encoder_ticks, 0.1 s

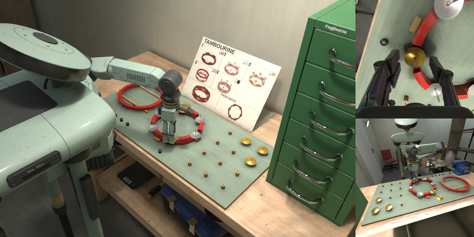R joints -66 110 69 132 62 91 -10, 547 -36 63, 0 0 -100, 87 50 0, 54. Torso joints 590. Base. Camera -160 -754 929, 57 55 -62, 70 -71 1
1300,3302,2834,3545,2748,3085,1936,54,590,0,0,2048

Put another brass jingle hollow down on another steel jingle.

1331,3317,2810,3498,2723,3114,1976,54,590,0,0,2048
